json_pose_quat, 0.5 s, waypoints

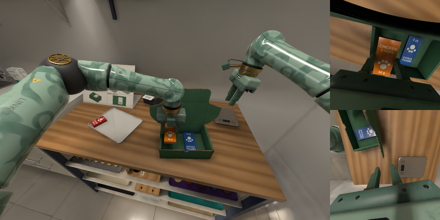R 602 -195 230, -2 15 -99, 99 15 0, 27. L 483 52 109, -1 1 -100, 14 -99 -1, 50. Base. Head 11 39. Camera 151 15 504, 76 14 -63, 18 -98 0
{"right": {"position": [0.602, -0.195, 0.230], "rotation": [0.055, -0.649, -0.757, -0.049], "gripper": 0.027}, "left": {"position": [0.483, 0.052, 0.109], "rotation": [0.005, -0.998, -0.068, 0.006], "gripper": 0.050}, "base": [0.000, 0.000, 0.000], "head": [0.183, 0.680]}

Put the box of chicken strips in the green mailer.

{"left": {"position": [0.493, 0.029, 0.109], "rotation": [0.001, -0.998, -0.067, 0.003], "gripper": 0.039}, "head": [0.180, 0.680]}
